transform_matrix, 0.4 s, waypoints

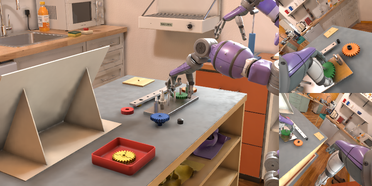R 354 39 215, 0 0 -100, 100 0 0, 96, tips 15 -12 123, 21 106 124, 4 106 125, -13 107 122. L 501 346 37, 1 1 -100, -96 30 -1, 56, tips 15 -11 124, 24 -82 125, 6 -82 125, -10 -43 55. Base. Camera 208 1703 489, 31 -90 -31, -95 -32 -1
right matrix: 0.001 1.000 -0.001 0.354 1.000 -0.001 0.000 0.039 0.000 -0.001 -1.000 0.215; gripper: 0.096; thumb: 0.015 -0.012 0.123; index: 0.021 0.106 0.124; middle: 0.004 0.106 0.125; ring: -0.013 0.107 0.122
left matrix: -0.295 -0.955 0.008 0.501 -0.955 0.295 0.005 0.346 -0.007 -0.006 -1.000 0.037; gripper: 0.056; thumb: 0.015 -0.011 0.124; index: 0.024 -0.082 0.125; middle: 0.006 -0.082 0.125; ring: -0.010 -0.043 0.055
base: 0.000 0.000 0.000

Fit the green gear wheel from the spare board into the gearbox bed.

right matrix: 0.001 1.000 0.000 0.353 1.000 -0.001 -0.001 0.038 -0.001 0.000 -1.000 0.215
left matrix: -0.295 -0.955 0.003 0.499 -0.955 0.295 0.004 0.345 -0.005 -0.001 -1.000 0.029; gripper: 0.042; thumb: 0.018 -0.024 0.123; index: 0.022 -0.071 0.124; middle: 0.006 -0.074 0.123
